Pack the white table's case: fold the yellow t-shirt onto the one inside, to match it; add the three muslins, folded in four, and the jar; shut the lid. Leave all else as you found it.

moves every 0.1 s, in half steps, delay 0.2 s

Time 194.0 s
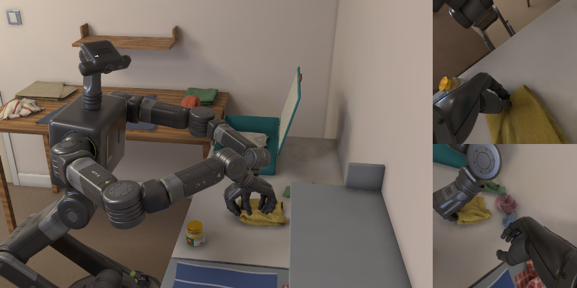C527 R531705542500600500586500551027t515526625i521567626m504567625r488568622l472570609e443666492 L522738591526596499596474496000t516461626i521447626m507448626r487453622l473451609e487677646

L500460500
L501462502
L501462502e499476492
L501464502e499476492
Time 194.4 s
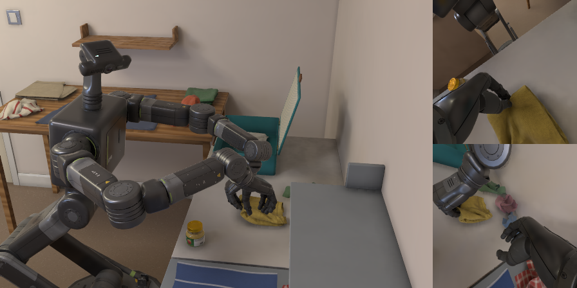C527 R531705542500600500586500551027t515526625i521567626m504567625r488568622l472570609e443666492 L523731591526596499596474496000t516461626i521447626m508448627r487453622l473451609e487674646

L500474500
hold
hold
hold
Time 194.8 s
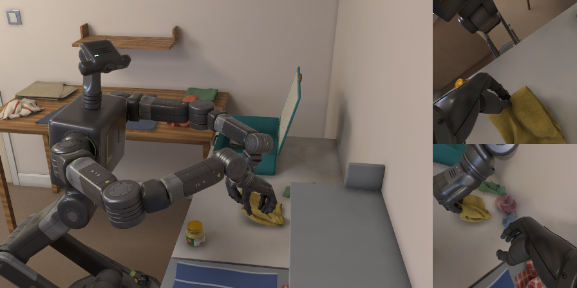C527 R531705542500600500586500551027t515526625i521567626m504567625r488568622l472570609e443666492 L524725591526596499596474496000t516461626i521447626m508448627r487453622l473451609e487669646

L497498503
hold
hold
hold
L501476502
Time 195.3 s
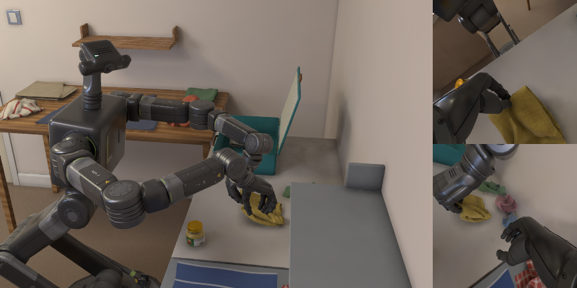C527 R531705542500600500586500551027t515526625i521567626m504567625r488568622l472570609e443666492 L524725591526596499596474496000t516461626i521447626m508448627r487453622l473451609e487669646

L503452503
L503434503498502501500
L500436504
L499436503
L499436503
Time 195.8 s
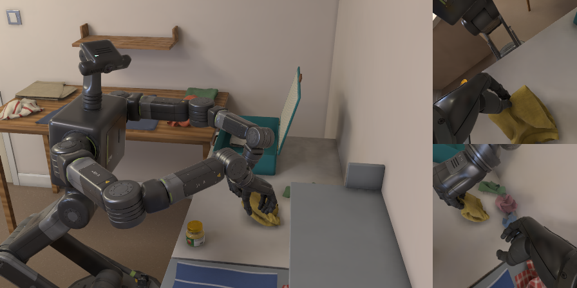C527 R531705542500600500586500551027t515526625i521567626m504567625r488568622l472570609e443666492 L524718591526597499596474496000t516461626i521447626m508448627r487453622l473451609e487666645

L498434505499500498500e496458495
L496432506500500496500e494450500
L495432509500500494500e494450507
L493434509498500494500e495458509
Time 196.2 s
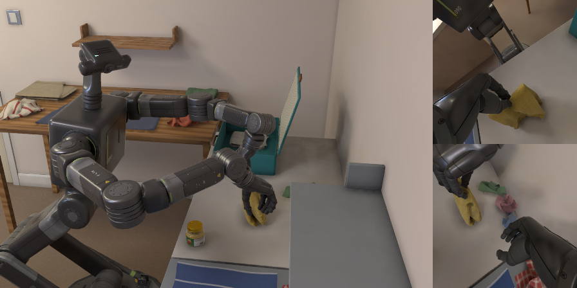C527 R531705542500600500586500551027t515526625i521567626m504567625r488568622l472570609e443666492 L524706591526597498596474495000t516461626i521447626m508448627r487453622l473451609e487660644

L492442512499498496500
L494448511499494496500
L496458510496486501500
L496462512495480504500
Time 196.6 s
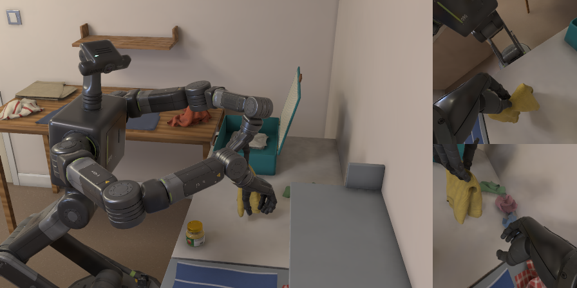C527 R531705542500600500586500551027t515526625i521567626m504567625r488568622l472570609e443666492 L524693593529596498595470496000t516461626i521447626m508448627r487453622l473451609e486651647

L497466514494474507500
L496466517493474505500
L497468519491474506500
L497470520491474506500
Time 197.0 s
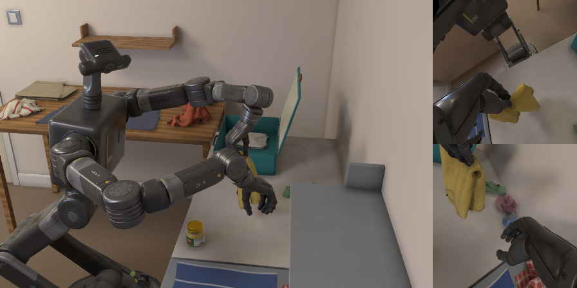C527 R531705542500600500586500551027t515526625i521567626m504567625r488568622l472570609e443666492 L523686594528596499596472508000t516461626i521447626m508448627r487453622l473451609e486648650

L498472522492472507500
L498474522494472507500
L499476524493474505500
L499478524493474505500e499494539
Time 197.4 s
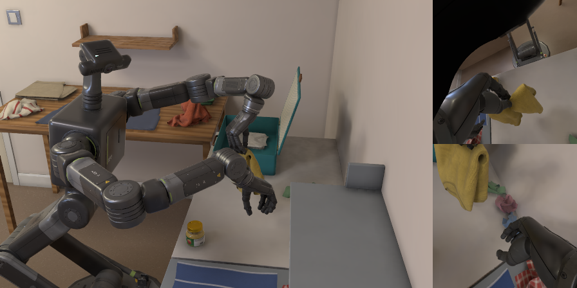C527 R531705542500600500586500551027t515526625i521567626m504567625r488568622l472570609e443666492 L523680598524597499594477527000t516461626i521447626m508448627r487453622l473451609e486647656

L499482529491474506500e502496542
L499486529492474507500e500502543
L499490530492474507500e502506542
L500494528494474507500e499506541
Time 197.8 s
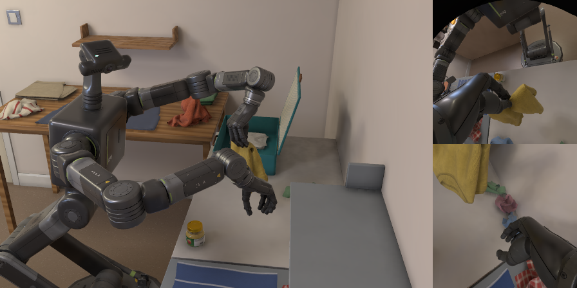C527 R531705542500600500586500551027t515526625i521567626m504567625r488568622l472570609e443666492 L523676602521598498588482544000t516461626i521447626m508448627r487453622l473451609e487646664

L499494520495482504500
hold
L497498503
hold
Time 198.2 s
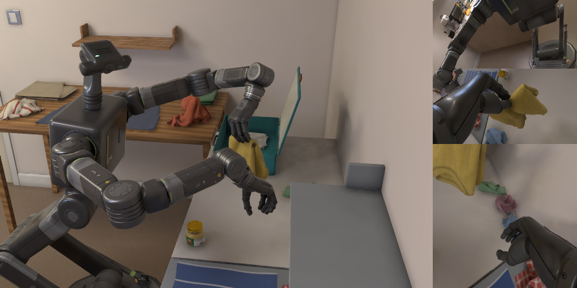C527 R531705542500600500586500551027t515526625i521567626m504567625r488568622l472570609e443666492 L523675607517599497580488558000t516461626i521447626m508448627r487453622l473451609e487646672

hold
hold
hold
hold
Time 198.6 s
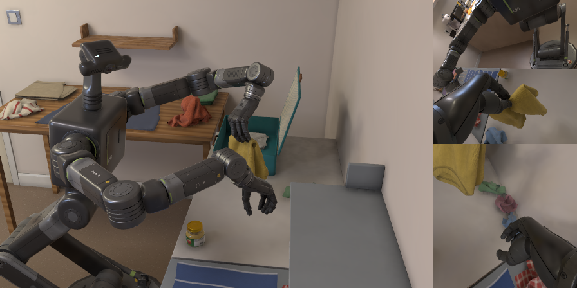C527 R531705542500600500586500551027t515526625i521567626m504567625r488568622l472570609e443666492 L523675607517599497580488559000t516461626i521447626m508448627r487453622l473451609e487647672

hold
hold
hold
hold
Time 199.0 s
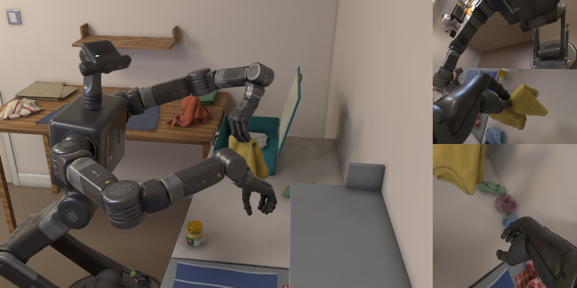C527 R531705542500600500586500551027t515526625i521567626m504567625r488568622l472570609e443666492 L523675607517599497580488559000t516461626i521447626m508448627r487453622l473451609e487647672

hold
hold
hold
hold
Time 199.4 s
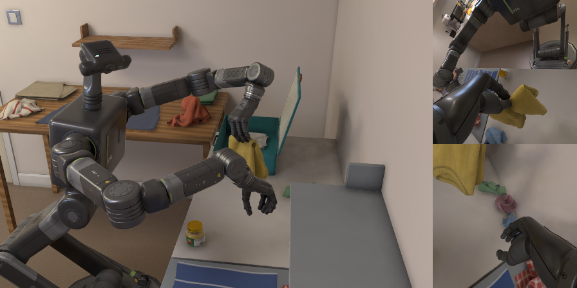C527 R531705542500600500586500551027t515526625i521567626m504567625r488568622l472570609e443666492 L523675607517599497580488559000t516461626i521447626m508448627r487453622l473451609e487647672

hold
hold
hold
hold
